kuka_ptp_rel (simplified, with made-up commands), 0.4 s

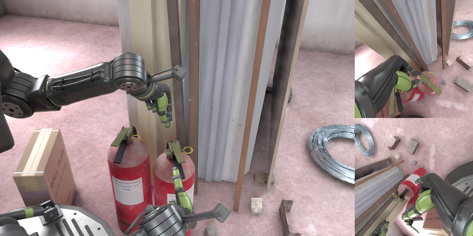R joints -19 13 -4 106 -135 48 -71, 388 -133 464, 57 81 -12, 17 -26 -95, 69, tips 15 -10 123, 15 104 124, 6 44 74, -10 40 66, -22 39 59. L joints 20 2 -43 100 -18 -97 87, 465 37 533, 13 -21 -97, -73 -68 5, 3, tips 15 -34 124, 16 -60 125, 6 -44 74, -10 -40 66, -21 -39 59. Torso joints 166. Camera 77 -519 1060, 48 63 -61, 80 -60 1

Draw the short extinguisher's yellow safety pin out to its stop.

R: PTP_REL {A1 6.79, A2 -0.29, A3 -5.79, A4 -8.82, A5 4.39, A6 1.18, A7 5.57}
R: GRIP(69.4)
L: PTP_REL {A1 10.89, A2 -4.44, A3 -9.20, A4 -21.63, A5 4.72, A6 -1.31, A7 7.30}
L: GRIP(3.8)
